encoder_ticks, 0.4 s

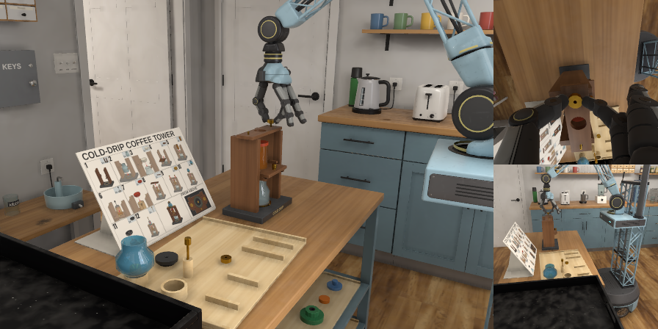R joints 22 25 19 103 -9 54 -167, 688 -76 1107, -1 1 -100, -98 21 1, 22, tips 0 -25 176, 30 103 174, 0 21 178, -30 94 176. Torso joints 548. Camera 105 1268 1358, 43 -86 -28, -89 -45 1
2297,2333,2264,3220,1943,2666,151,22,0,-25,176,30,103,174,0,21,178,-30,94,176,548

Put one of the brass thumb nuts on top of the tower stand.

2297,2340,2263,3226,1940,2652,153,8,0,-17,173,30,108,170,0,10,174,-30,94,176,548
